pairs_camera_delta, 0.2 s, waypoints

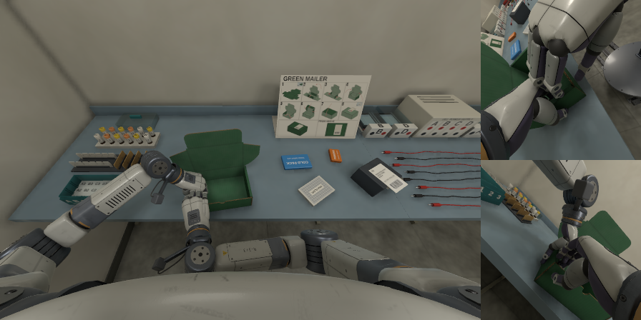R -156 159 589, -8 6 99, -30 -95 4, 32, tips 15 24 124, 22 72 126, 4 69 125, -12 69 121, -27 72 109. L -174 148 660, -14 62 77, -99 -2 -16, 6, tips 14 -35 124, 21 -56 125, 4 -55 124, -12 -55 121, -27 -57 109. Base. Head 0 52. Camera 636, 0 -62 -79

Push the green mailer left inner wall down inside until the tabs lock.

R: position x=+28 y=-1 z=-25 rotation rx=-1.8 ry=+1.1 rz=-0.3 grip=-8 thumb thumb_x=+0 thumb_y=+0 thumb_z=+0 index index_x=-1 index_y=-13 index_z=-3 middle middle_x=+0 middle_y=+0 middle_z=+0 ring ring_x=+0 ring_y=+3 ring_z=+0 little little_x=+0 little_y=+0 little_z=+0 | L: position x=-1 y=-1 z=+0 rotation rx=+0.2 ry=+0.5 rz=+0.0 grip=-6 thumb thumb_x=+2 thumb_y=-28 thumb_z=-12 index index_x=-1 index_y=+15 index_z=-6 middle middle_x=+1 middle_y=+8 middle_z=-4 ring ring_x=+0 ring_y=+3 ring_z=-1 little little_x=+0 little_y=+2 little_z=-1 | base forward=+0 left=+0 turn_left=+0.0 | head pan=-0.1 tilt=+0.0
